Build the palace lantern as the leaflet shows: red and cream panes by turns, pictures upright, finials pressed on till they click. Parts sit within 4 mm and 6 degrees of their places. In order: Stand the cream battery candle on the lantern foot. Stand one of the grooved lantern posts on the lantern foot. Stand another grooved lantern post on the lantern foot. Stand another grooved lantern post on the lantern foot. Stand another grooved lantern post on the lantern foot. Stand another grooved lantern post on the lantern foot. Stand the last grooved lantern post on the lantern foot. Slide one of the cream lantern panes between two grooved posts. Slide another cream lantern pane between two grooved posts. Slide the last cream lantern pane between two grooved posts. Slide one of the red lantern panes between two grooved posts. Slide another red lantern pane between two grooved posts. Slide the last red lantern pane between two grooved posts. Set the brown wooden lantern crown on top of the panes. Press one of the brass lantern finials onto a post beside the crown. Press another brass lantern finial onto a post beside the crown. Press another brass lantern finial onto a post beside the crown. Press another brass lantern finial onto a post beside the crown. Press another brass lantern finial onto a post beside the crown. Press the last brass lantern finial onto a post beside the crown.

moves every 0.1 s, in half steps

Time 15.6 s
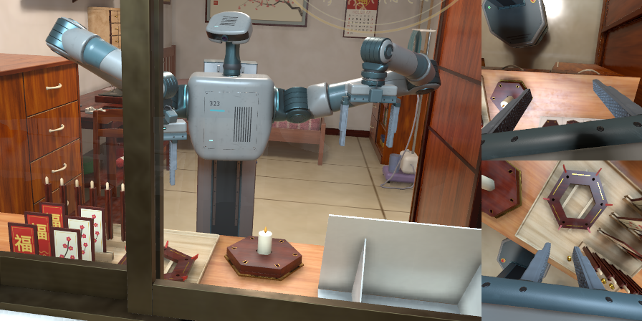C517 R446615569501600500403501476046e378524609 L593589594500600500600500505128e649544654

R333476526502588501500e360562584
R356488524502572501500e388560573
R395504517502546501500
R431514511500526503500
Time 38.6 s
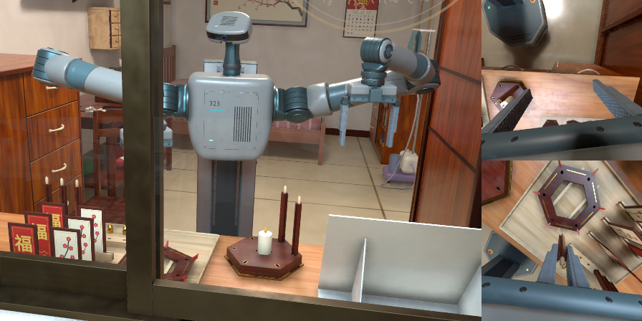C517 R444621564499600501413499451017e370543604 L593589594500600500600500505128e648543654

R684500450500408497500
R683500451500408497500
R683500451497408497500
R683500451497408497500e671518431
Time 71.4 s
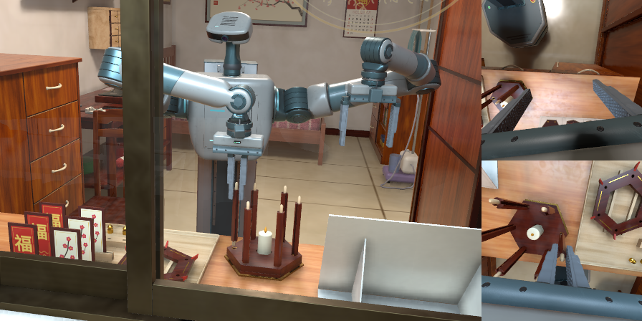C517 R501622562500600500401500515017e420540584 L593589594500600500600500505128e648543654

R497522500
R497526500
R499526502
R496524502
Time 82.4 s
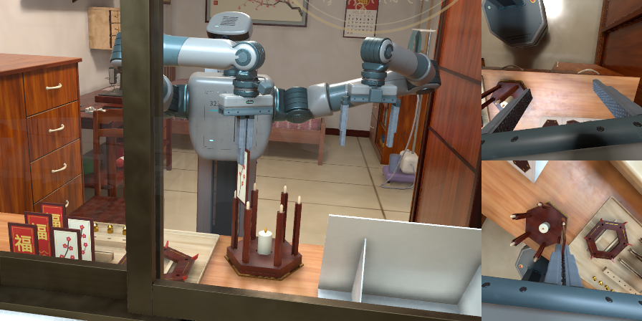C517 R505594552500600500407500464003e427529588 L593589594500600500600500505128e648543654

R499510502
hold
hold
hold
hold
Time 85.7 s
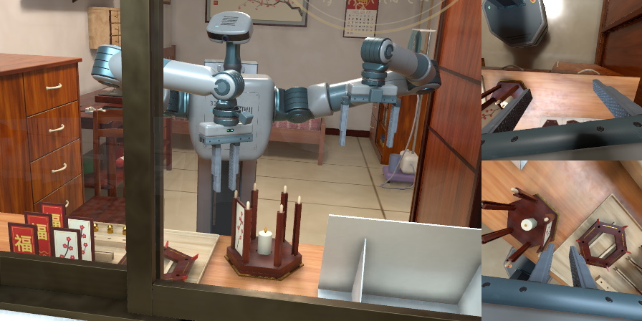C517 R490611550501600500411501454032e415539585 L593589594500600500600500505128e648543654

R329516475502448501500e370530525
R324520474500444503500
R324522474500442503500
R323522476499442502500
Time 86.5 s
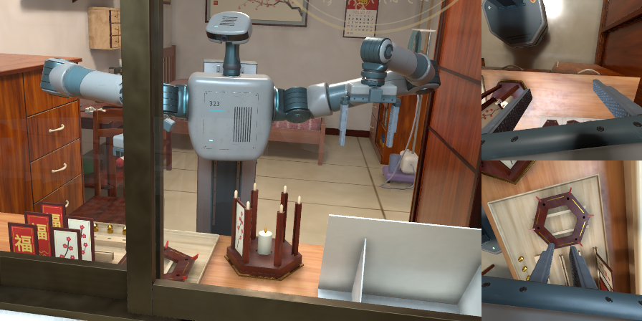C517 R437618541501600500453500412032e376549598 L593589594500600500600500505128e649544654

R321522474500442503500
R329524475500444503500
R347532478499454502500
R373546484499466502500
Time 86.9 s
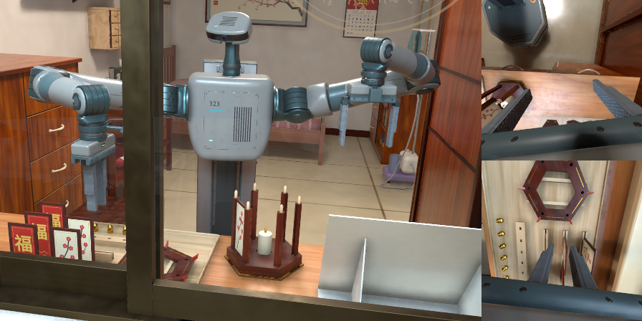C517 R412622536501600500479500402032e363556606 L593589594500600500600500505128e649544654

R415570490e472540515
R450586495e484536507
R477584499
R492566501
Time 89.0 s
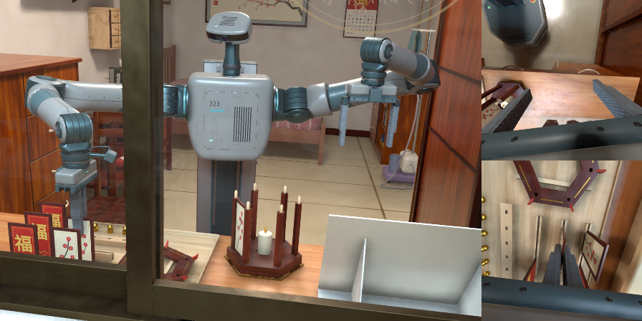C517 R403638535500600500485500401003e359563608 L593589594500600500600500505128e649544654

hold
R500492503
R500478503
R500452503
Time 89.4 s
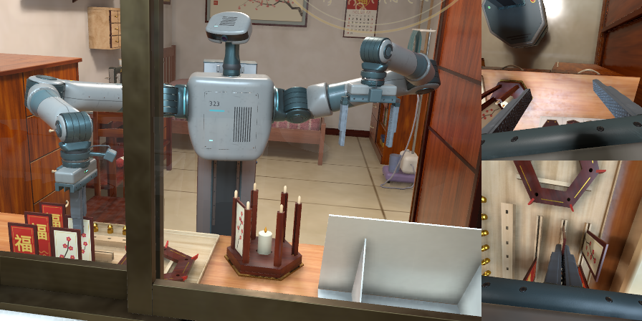C517 R403637535500600500485500401003e359563608 L593589594500600500600500505128e649544654

R502418501
R516396503
R539388506
R573398509500492500500
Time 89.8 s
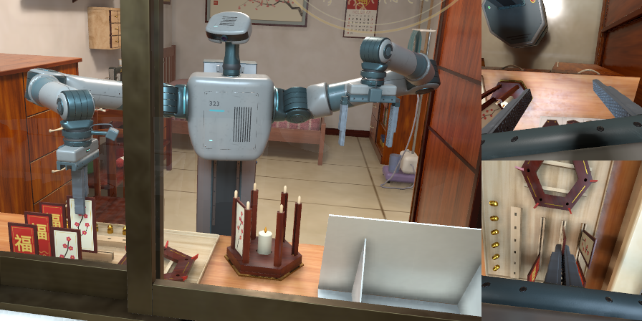C517 R406623535500600500485500401003e360558608 L593589594500600500600500505128e649544654

R612412512500480500500e556452463
R641424515500470500500e572450453
R659430518500464500500
R667432518500460500500
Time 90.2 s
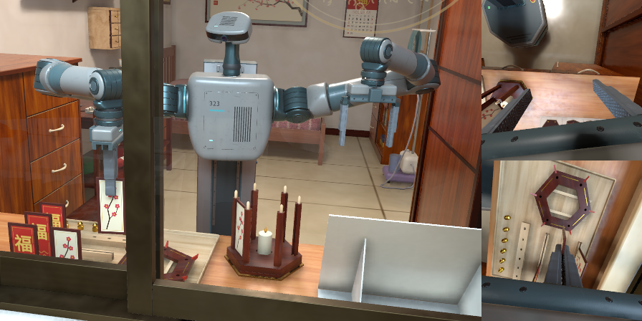C517 R427611537500600500500500400003e369550602 L593589594500600500600500505128e648543654

R668434520500458500500
R668434520500458500500
R668434520501458498500e620456449
R668434520501460498500
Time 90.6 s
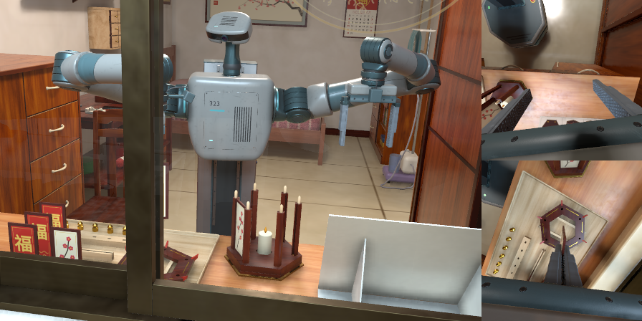C517 R453601539499600500522500402003e385544594 L593589594500600500600500505128e649544654

R668434520501460498500
R668434520498460499500
R668434520498458499500
R668438520498458499500
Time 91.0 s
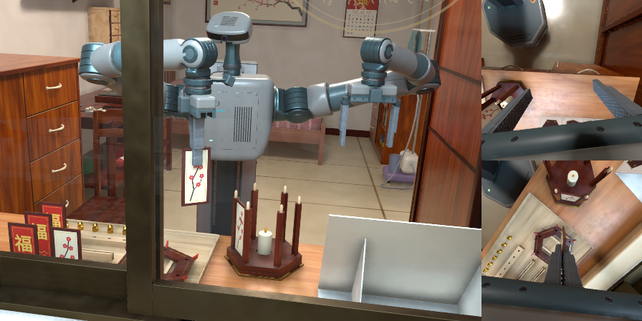C517 R479591542500600500542500409003e405537588 L593589594500600500600500505128e649543654

R671446519500458500500e657474482
R672458521500458500500e665478489
R675472520498456499500
R675482520498456499500
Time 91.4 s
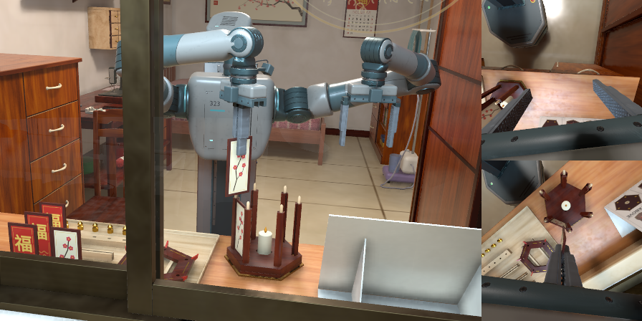C517 R505585545499600501562501421003e430533586 L593589594500600500600500505128e648543654

R675492520498456499500
R662502517498462499500
R641512518498470499500
R605524514498480499500
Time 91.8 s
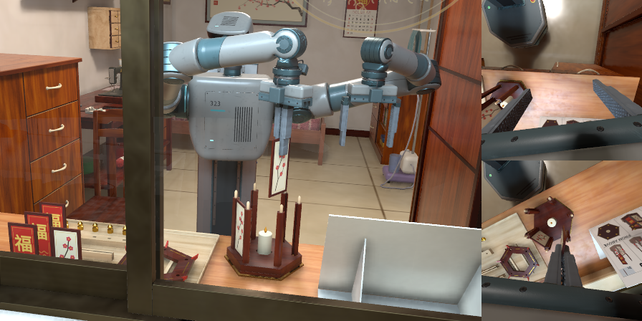C517 R530585547499600501576501435003e455535588 L593589594500600500600500505128e648543654

R565536509498488499500
R532540506
R512532502
R503522503
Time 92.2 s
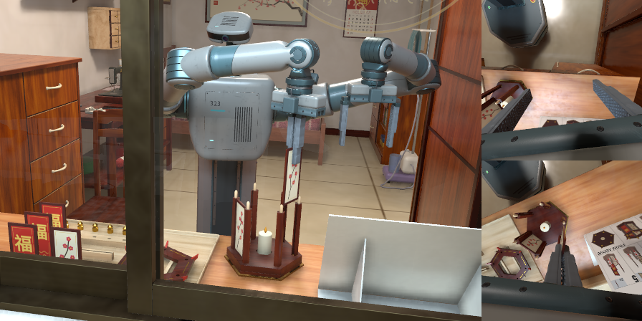C517 R536591547500600500578500438003e463538588 L593589594500600500600500505128e648543654

R500516503
R499512504
hold
hold
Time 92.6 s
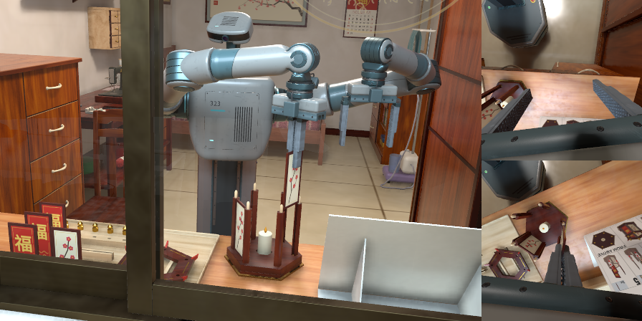C517 R537593548500600500578500438003e462540587 L593589594500600500600500505128e648543654

hold
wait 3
R495496503
hold
hold
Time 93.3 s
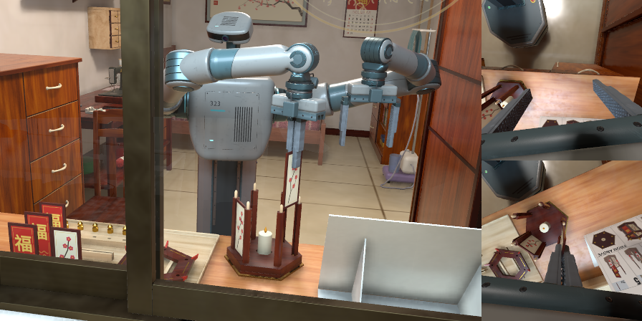C517 R536593548500600500578500438003e462540587 L593589594500600500600500505128e648543654

hold
R497498503
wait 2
R497502503
R500508503
R500512503
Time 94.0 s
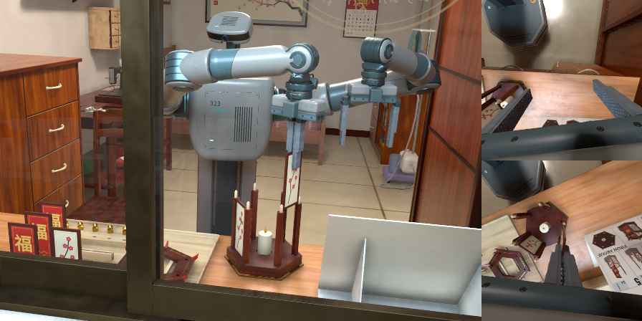C517 R536594548500600500578500438003e462540587 L593589594500600500600500505128e648543654

R500512503500498500500
hold
R497504503
hold
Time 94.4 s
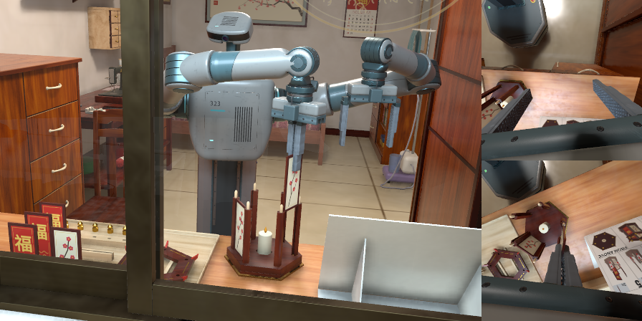C517 R537595548499600500579500438003e462541587 L593589594500600500600500505128e648543654

hold
hold
R497510503
R497526503
R497554503
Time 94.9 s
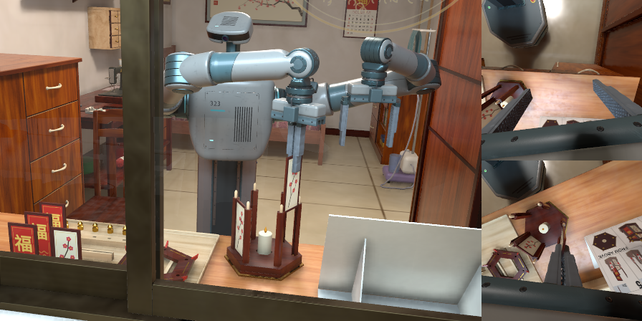C517 R537597548500600500579500438003e462541587 L593589594500600500600500505128e648543654

R496580502
R496600502
R497612503500500497500
R497616503e491560480
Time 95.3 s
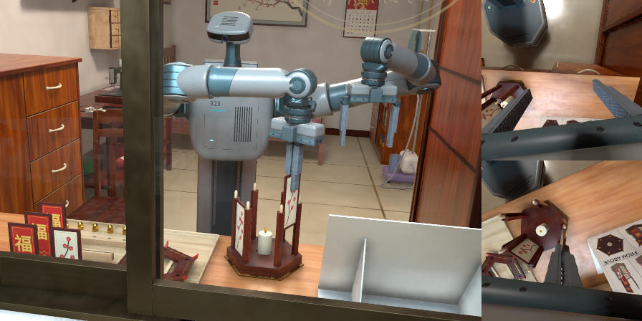C517 R537610548500600500579500438003e459549584 L593589594500600500600500505128e648543654

R497614503
R497598503
R497580503
R497558503500500500500
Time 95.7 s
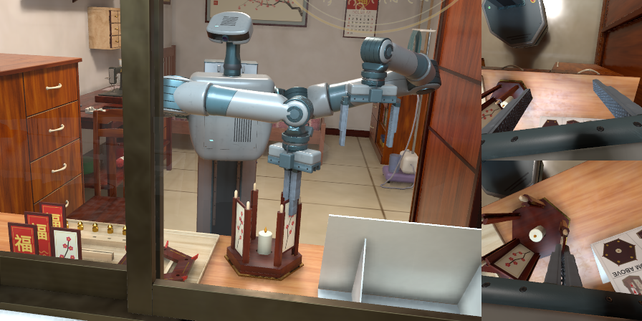C517 R536626548500600500579500438003e457557581 L593589594500600500600500505128e648543654

R497540503
R499524502
hold
hold
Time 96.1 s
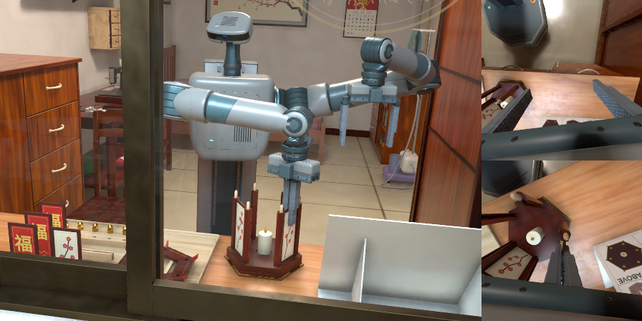C517 R537632548500600500579500438003e458559581 L593589594500600500600500505128e648543654

hold
hold
R497500503500500500529
R497496503
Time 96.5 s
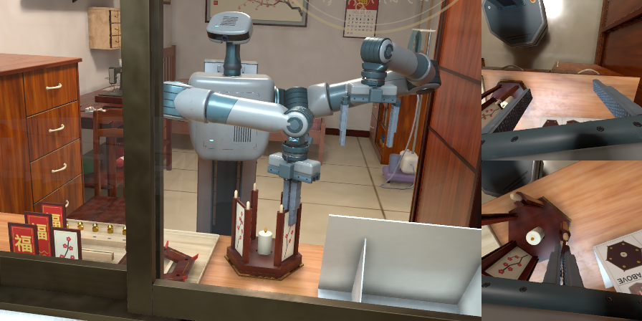C517 R537632548500600500579500438021e458559581 L593589594500600500600500505128e648543654

R497486503
R497464503
R497430503
R494400501
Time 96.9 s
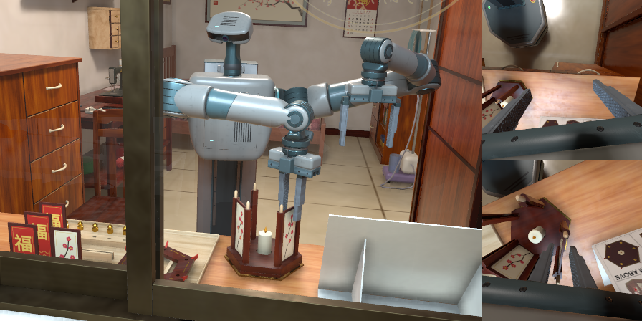C517 R536626548500600500579500438032e458557581 L593589594500600500600500505128e648543654

R483390499
R464398496
R429428488500508500500
R397458480500516500500
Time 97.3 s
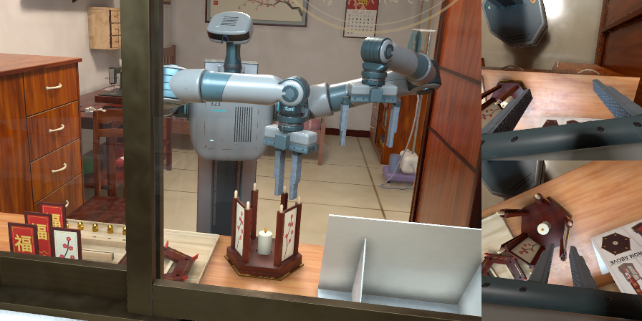C517 R531612547500600500578500437032e455549582 L593589594500600500600500505128e648543654

R361480471500528500500
R336492466500536500500
R322500464501540498500e349494497
R316504465501542498500
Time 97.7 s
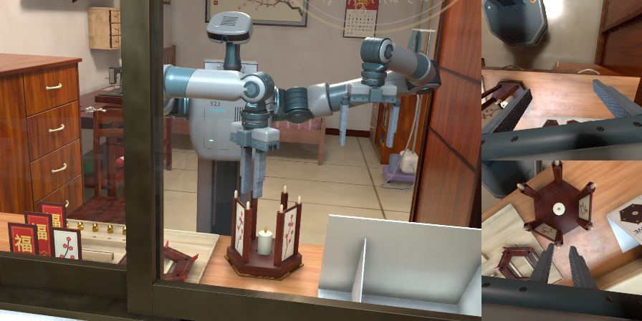C517 R507611541500600500565499424032e434547581 L593589594500600500600500505128e648543654

R313508465500544500500
R315514464500544500500
R315518464502544501500
R315520464502544501500
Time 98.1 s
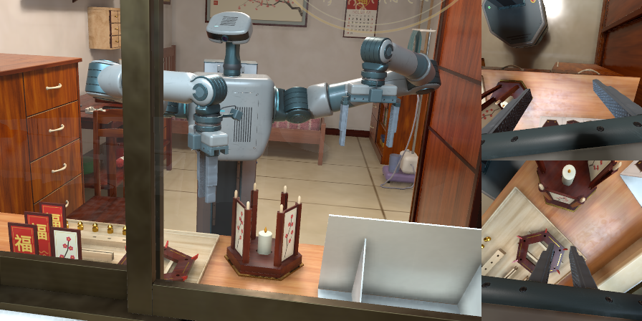C517 R479613535501600500546499411032e411548583 L593589594500600500600500505128e649544654

R315520464502544501500
R313520462500544500500e388518535
R313522462500544500500e396516538
R313522462500544500500
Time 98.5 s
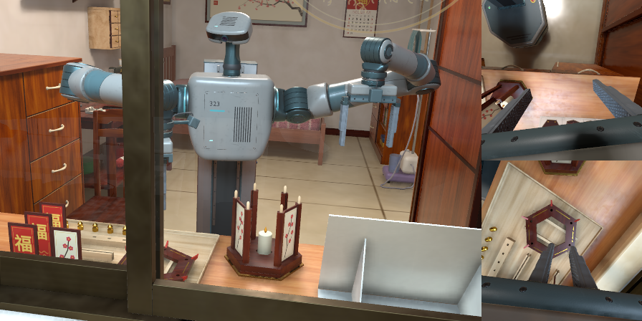C517 R451617529501600500524500403032e392551588 L593589594500600500600500505128e649544654

R315520464500544500500
R315520464500544503500
R315520464500544503500
R319522465500544503500
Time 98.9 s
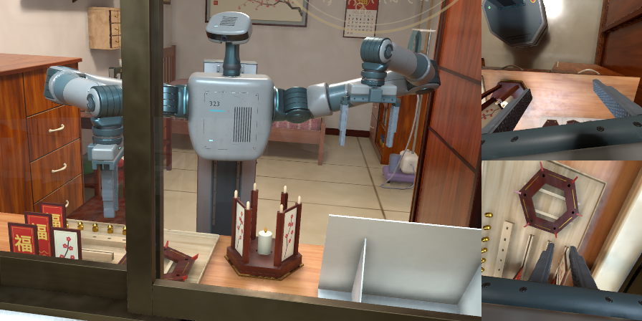C517 R423620523500600500501500400032e379554594 L593589594500600500600500505128e649544654

R337530469499536502500
R361542473499528502500
R403566482499518502500
R441586490e488544498
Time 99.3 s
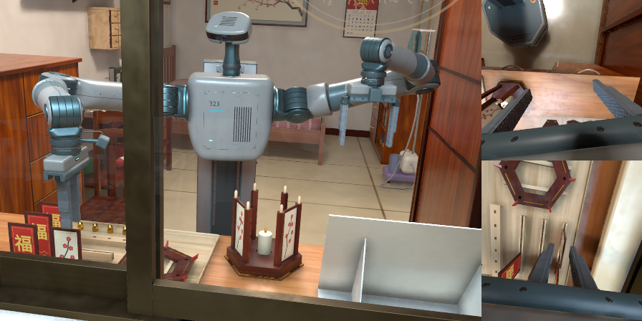C517 R403627518500600500486500401032e372559598 L593589594500600500600500505128e649544654

R471586497e494538498
R489570501
R496544502
hold
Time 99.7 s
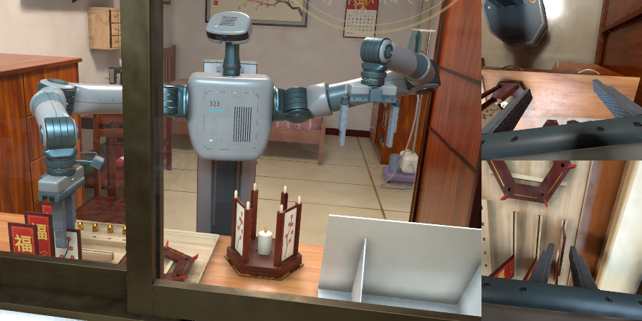C517 R401638518500600500485500401032e371564598 L593589594500600500600500505128e649544654

hold
hold
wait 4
R503498503
hold
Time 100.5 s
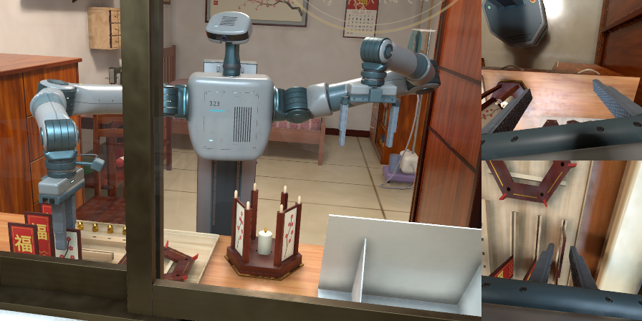C517 R401639518500600500485500401032e371565598 L593589594500600500600500505128e649544654

hold
R502498501
hold
hold
R499498502500500500468
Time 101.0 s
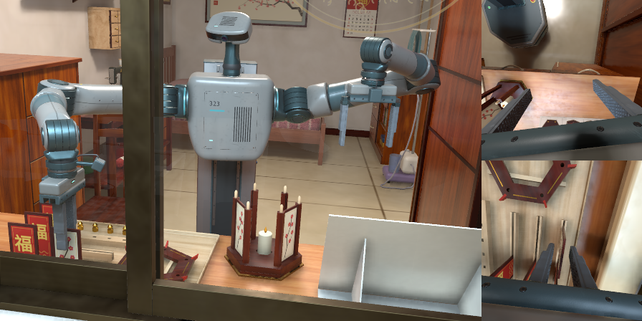C517 R401639518500600500485500401029e371565598 L593589594500600500600500505128e649544654

hold
hold
hold
R500496503
R500484503
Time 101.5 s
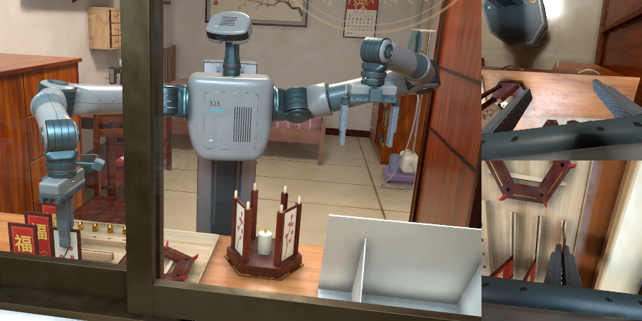C517 R401639518500600500485500401003e371565598 L593589594500600500600500505128e649544654

R500466503
R500432503
R506404505
R527390514
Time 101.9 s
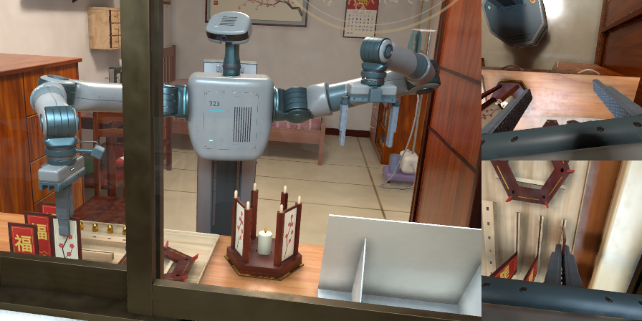C517 R401629518500600500485500401003e371561598 L593589594500600500600500505128e649544654

R552392528
R590406546
R619418560e521450499
R640426572e529448496
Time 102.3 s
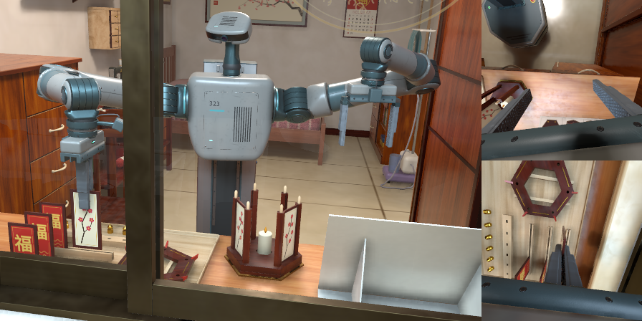C517 R415615524499600499485499401003e373553599 L593589594500600500600500505128e649544654

R649430577
R655434579
R655434579
R655434579
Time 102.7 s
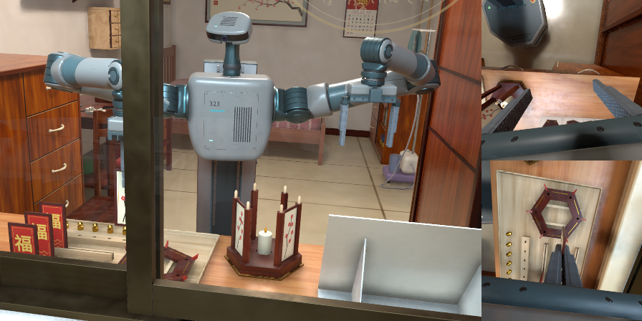C517 R438605535499600499485499401003e378545598 L593589594500600500600500505128e648544654

R655434579e573448477
R655434579e582444479
R655434579e593442478
R655434579e598444482
